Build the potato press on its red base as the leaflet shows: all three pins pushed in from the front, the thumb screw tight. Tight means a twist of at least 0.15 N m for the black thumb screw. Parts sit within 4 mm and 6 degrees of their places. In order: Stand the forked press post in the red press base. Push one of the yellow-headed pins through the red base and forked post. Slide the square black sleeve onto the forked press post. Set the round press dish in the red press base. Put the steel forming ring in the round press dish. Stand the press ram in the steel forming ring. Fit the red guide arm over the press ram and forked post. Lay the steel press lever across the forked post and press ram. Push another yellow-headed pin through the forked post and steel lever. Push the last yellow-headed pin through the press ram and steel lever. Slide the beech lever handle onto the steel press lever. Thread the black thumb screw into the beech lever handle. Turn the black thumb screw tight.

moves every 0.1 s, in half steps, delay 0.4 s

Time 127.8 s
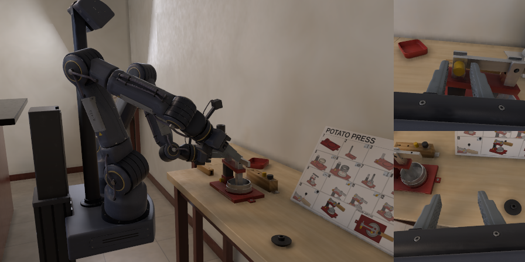C512 R525572497562564545558501419054e419503494 L524592581591516538539500408031e444512579

R498498501 L520464508458472505500
L530466512454470505500
L535468512452466506500
L537474511452466506500
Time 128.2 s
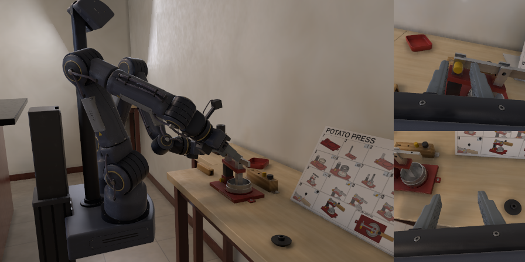C512 R524571497562564545558501419054e419503494 L518584578586524545549486414031e435507584

L538482510454468505500
L543488510451466505500
L547494508451466505500
L549500509451466505500
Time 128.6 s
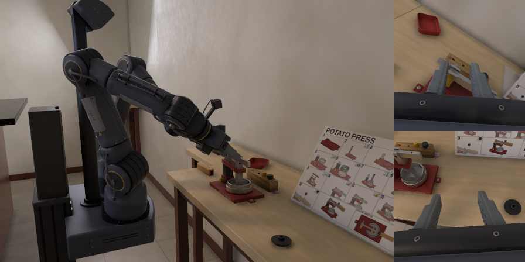C512 R524571497562564545558501419054e419503494 L526578581572545552569462438031e435506591

L549506509452468506500
L549510509451468505500
L546514506451466505500
L542520503451466505500
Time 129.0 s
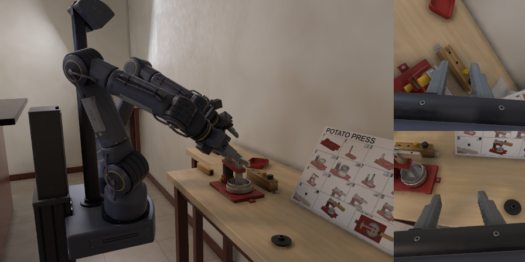C512 R524571497562564545558501419054e419503494 L536577582557567549582449474031e442509594

L539526503451468505500
L535532503451468505500
L531536500451466505500
L530542498452466506500
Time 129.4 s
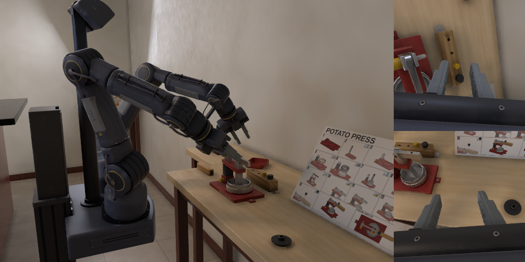C512 R524571497562564545558501419054e419503494 L546579583544582536586450510031e450514597

L528546497451468505500
L526550498451468505500
L525548496451468505500
L522544495457470504500
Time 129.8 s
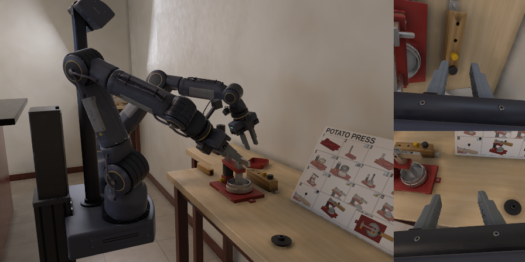C512 R524571497562564545558501419054e419503494 L554587583534593513580464547031e460522602

L520534499466476504500
L509518500479486502500
hold
hold
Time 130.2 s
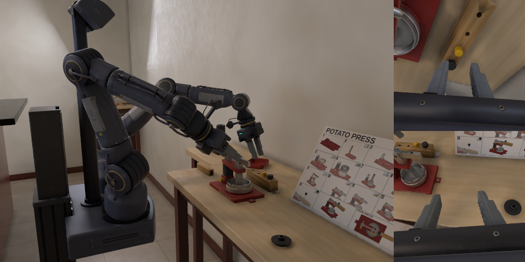C512 R524571497562564545558501419054e419503494 L561599582530594484564492576031e468532611

hold
L504518494
L508538489
L510548488
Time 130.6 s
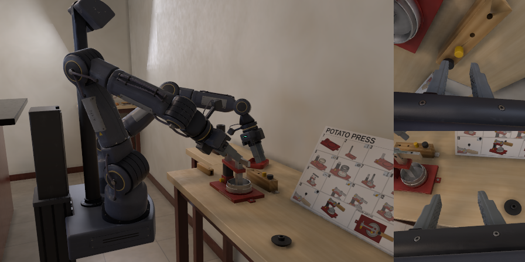C512 R524571497562564545558501419054e419503494 L562601582530593477559500581031e469534614

L509544491
L508538494
L506526495
L503514496
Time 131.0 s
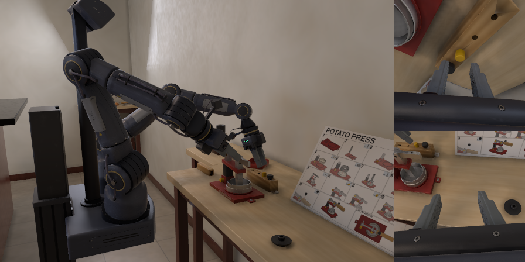C512 R524571497562564545558501419054e419503494 L564607581530593477559500580031e471537613

hold
hold
L496498502500500500469
hold
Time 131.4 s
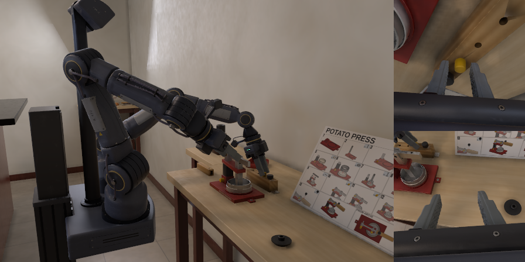C512 R524571497562564545558501419054e419503494 L566614579530593477559500580031e474541612

hold
hold
hold
hold
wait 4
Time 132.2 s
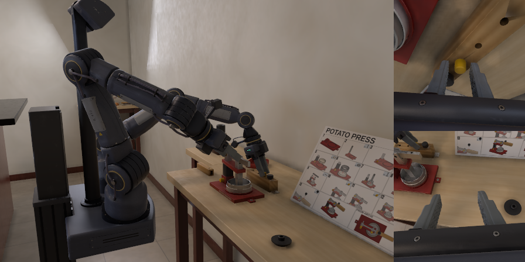C512 R524571497562564545558501419054e419503494 L566614579530593477559500580024e474541612

L498480501
L498464501
L497454499
L497456499
L498456501
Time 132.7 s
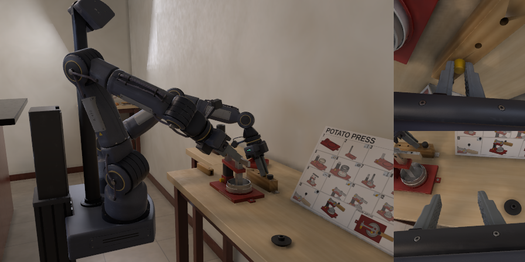C512 R524571497562564545558501419054e419503494 L566614579530593478559500580016e474541612

L498456501503502501500
L494450501515512499500
L490446503530524496500
L485442501538534495500
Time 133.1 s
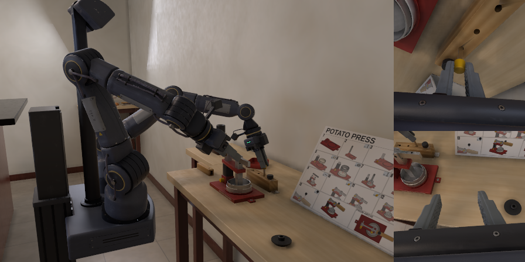C512 R524571497562564545558501419054e419503494 L566604579530593478559500580016e472538611

L479444497542536495500
L472452494543536496500
L465458488545538495500
L459468485544538494500
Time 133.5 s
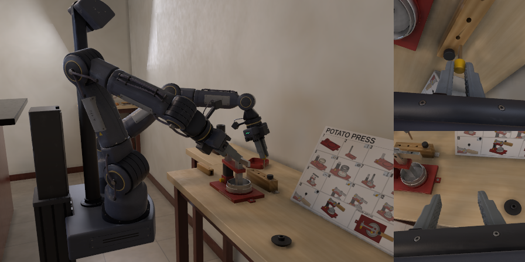C512 R524571497562564545558501419054e419503494 L565595579530595488569488572016e471536607

L450474480542538495500
L443484475543536496500e456458480
L439492472543536496500
L438494471543538496500
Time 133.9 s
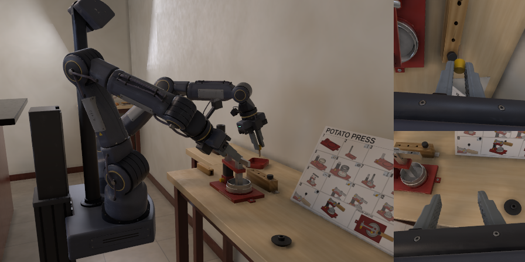C512 R524571497562564545558501419054e419503494 L559585577533594509584467542016e467529599

L436492470543538496500
L435494468542536495500
L436494467544536494500
L436494465545538495500
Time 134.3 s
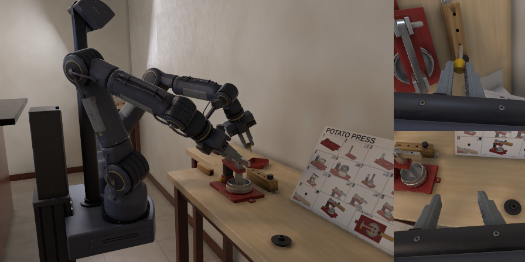C512 R524571497562564545558501419054e419503494 L545582571543585530589455499016e454517593

L436494467543538496500
L439494468542536495500
L441498467542536495500
L449508470543536496500
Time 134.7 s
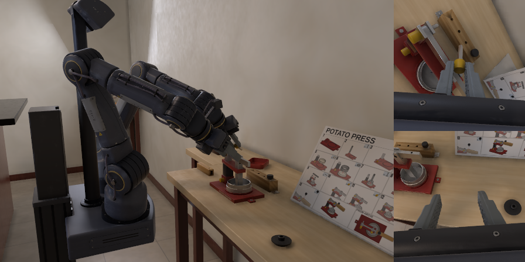C512 R524571497562564545558501419054e419503494 L534581564555573541583457465016e446512589

L461524477543536496500
L477544485542536495500
L492554493540536495500
L513546503532528497500
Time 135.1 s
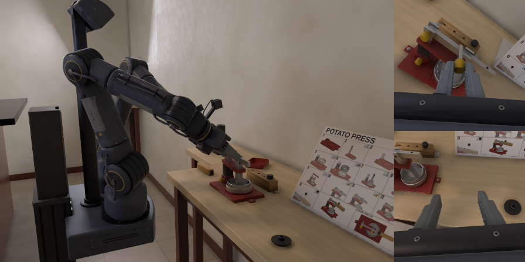C512 R524571497562564545558501419054e419503494 L521581557569557544567471432015e437508583

L525534510521520498500
L519518511511510499500
hold
L498498501
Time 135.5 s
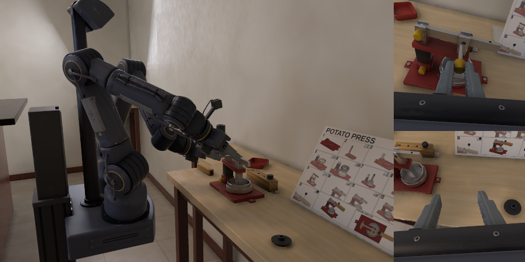C512 R524571497562564545558501419054e419503494 L519591554583540539544496410015e437510574

hold
hold
L504498504501500497500
L511498508
L512498510499498498500
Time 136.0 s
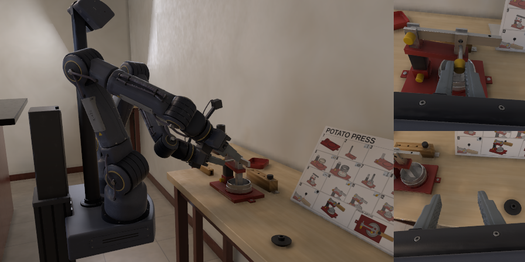C512 R524571497562564545558501419054e419503494 L521594555585538537540500408015e439512573

L511498508
L510498506
L507498505
L504498504
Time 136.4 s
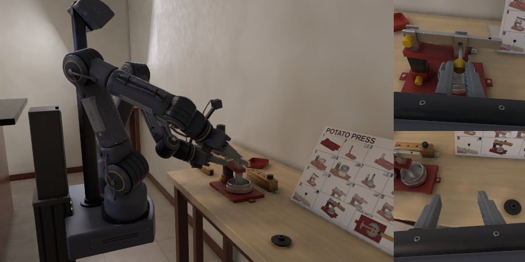C512 R524571497562564545558501419054e419503494 L523593556585537537540500408015e440512573

hold
hold
hold
L508498507
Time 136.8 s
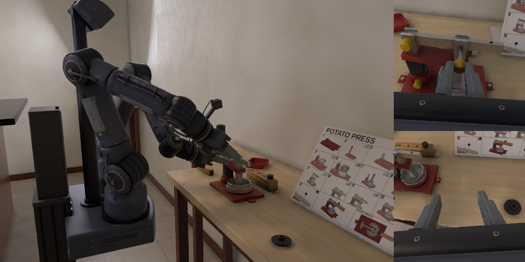C512 R524571497562564545558501419054e419503494 L525593557585537538541500409015e441512573

L519498511
L527498513
L525500514
L521498512
L516498510
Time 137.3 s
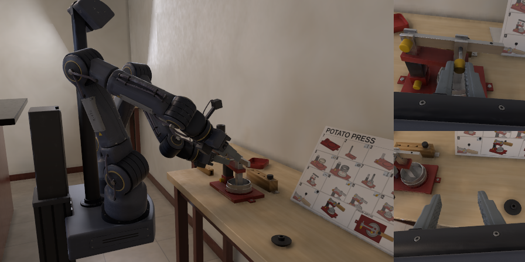C512 R524571497562564545558501419054e419503494 L526593558585537538541500409016e442512574

L508498507
hold
hold
L498498501500500500516
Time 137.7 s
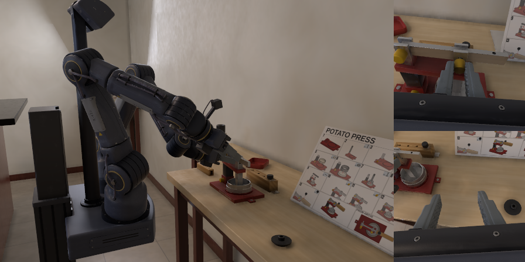C512 R524571497562564545558501419054e419503494 L532593560585537538541500409015e444514575

hold
hold
hold
hold
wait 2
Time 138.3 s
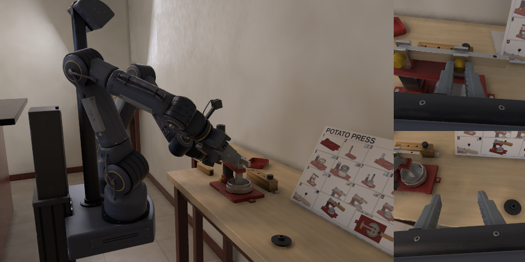C512 R524571497562564545558501419054e419503494 L533593561585537538541500409015e445514575

hold
hold
hold
L496500502
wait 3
L474482493
L452466488
L436460505500502500500
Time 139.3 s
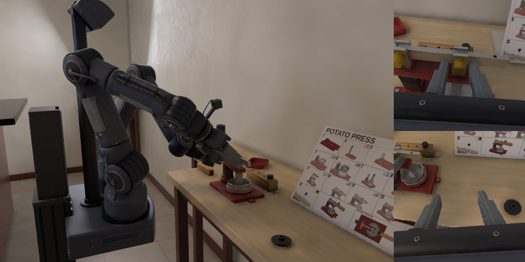C512 R524571497562564545558501419054e419503494 L533593561585537538541500409031e445514575

L432464534497504504500
L435472566497504508500
L441482588498506510500
L445488595498506510500
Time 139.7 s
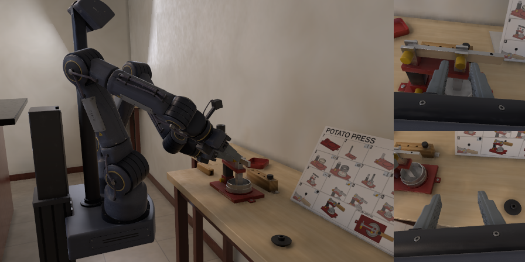C512 R524571497562564545558501419054e419503494 L525588560585537537540500408031e438510578

L443488596496506511500
L444486598496506511500
L442486599497506508500
L443488596497506508500
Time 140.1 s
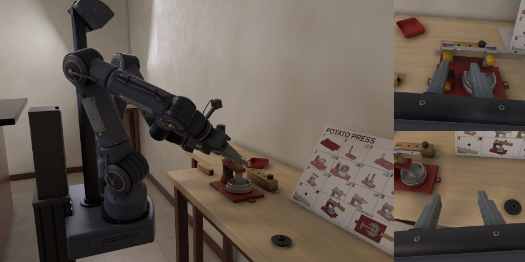C512 R524571497562564545558501419054e419503494 L514584574585542533536500407031e428503591

L443486596496506511500
L444486593496506511500
L442486594498506510500
L441488597498506510500
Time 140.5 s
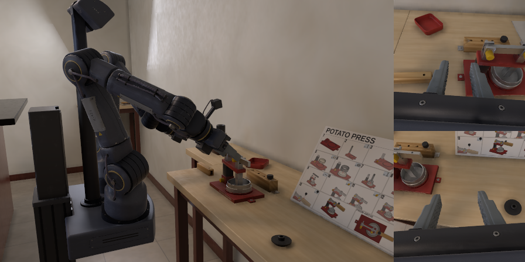C512 R524571497562564545558501419054e419503494 L500581597583549527531501405031e403502616

L445486595498506510500e384560532
L445486595498506510500e395568531
L445484595498506510500e406578536
L447486590498506510500
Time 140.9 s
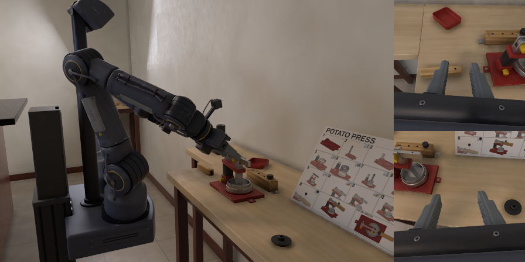C512 R524571498562564545558501419054e419503494 L488578618580556522526500403031e375511629

L451490581498506510500
L471494548499504507500
L491498513502502504500
hold
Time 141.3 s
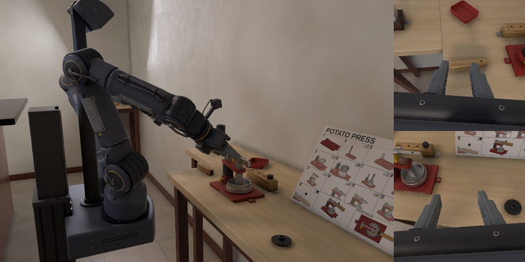C512 R524571498562564545558501419054e419503494 L476575638577562517522499402031e354527636

hold
hold
hold
hold
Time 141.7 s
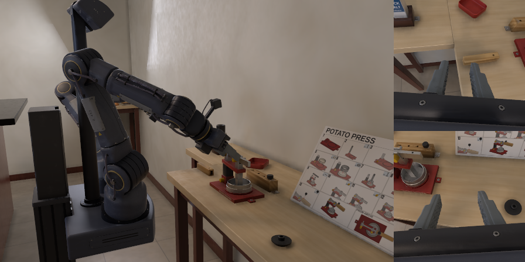C512 R524571498562564545558501419054e419503494 L472574644575564515520499402031e350533639

L503500496
hold
hold
L500498500
hold
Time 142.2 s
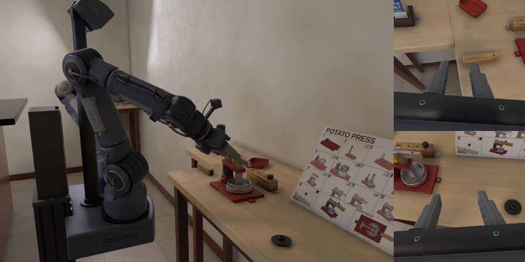C512 R524571498562564545558500419054e419503494 L472574644575564515520500402031e350533639

B500502500
B500508500
B500516500
B500525500
B500533500
B500540500
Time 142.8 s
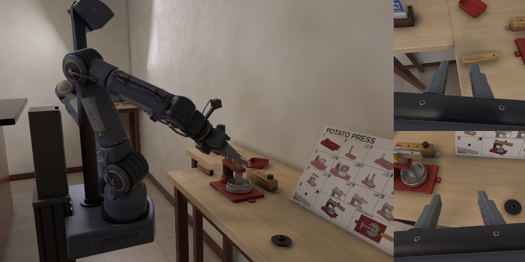C512 R524571498562564545558501419054e419503494 L473574644575564515520500402031e350533639

B500547500
B500553500
B500559501
B500563501
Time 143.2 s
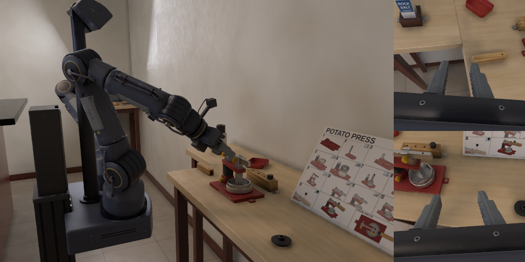C512 R519571509562564545558501419054e413503508 L468574655575564515520500402031e345533653

B499568500
B499569500
B500570500
B500570500
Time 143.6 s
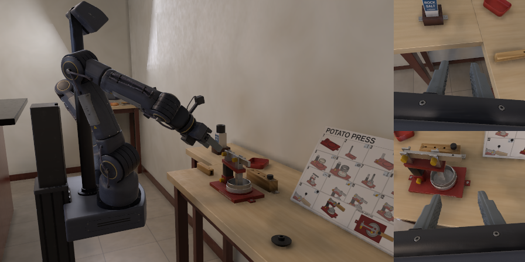C512 R510571531562564545558501419054e403503531 L458574677575564515520500402031e334533676

B500570500
B500569501
B500566501
B500560500
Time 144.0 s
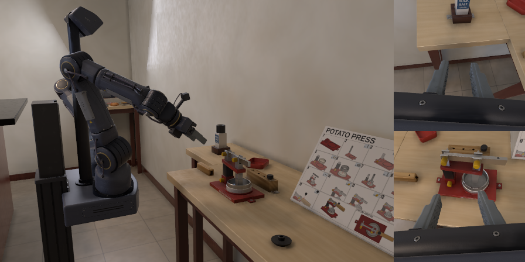C512 R499571555562564545558500419054e394503552 L447574702575564515520500402031e325533696

B500556500
B500550500
B500542500
R502502495500500500500 B500537500
